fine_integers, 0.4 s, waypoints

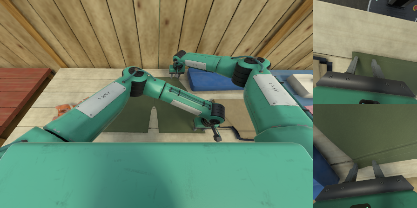R 768 -153 824, 20 0 -98, 1 100 0, 44. L 329 -258 822, 0 -1 -100, 1 100 -1, 42. Base. Head 0 58. Camera 125 -2 1436, 53 0 -85, 0 -100 0
76758,-15266,82426,192,29357,-25,4364,32860,-25766,82174,145,31404,-83,4189,0,0,0,4,10105

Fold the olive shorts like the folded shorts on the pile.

76982,-15268,81884,196,29348,-24,4364,32916,-25836,81694,-18,31434,21,4189,20,18,4,-100,9945
